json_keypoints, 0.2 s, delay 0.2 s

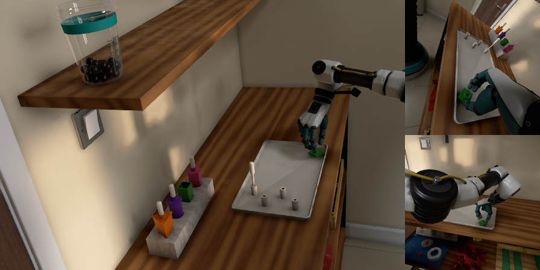R 361 -608 46, -1 0 -100, 56 83 0, 28, tips 15 25 125, 24 68 126, 6 68 126, -10 40 66, -21 39 60. Base. Camera 330 637 758, 28 -84 -46, -96 -25 -14
{"arm": {"points": [361.3, -607.8, 166.1, 347.3, -627.5, 46.2, 374.0, -587.9, 46.1], "thumb": [15.0, 25.0, 124.5], "index": [23.8, 67.8, 125.9], "middle": [6.3, 67.7, 125.8], "ring": [-10.2, 39.9, 66.0], "little": [-21.3, 38.8, 59.6]}, "base": [0.0, 0.0, 0.000]}

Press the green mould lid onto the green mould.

{"arm": {"points": [362.5, -606.7, 152.1, 353.3, -619.4, 32.2, 370.5, -593.8, 32.1], "thumb": [15.1, 31.8, 124.5], "index": [23.8, 56.7, 125.9], "middle": [6.3, 58.1, 125.8], "ring": [-10.3, 40.1, 65.5], "little": [-21.0, 38.8, 59.6]}, "base": [0.0, 0.1, 0.000]}
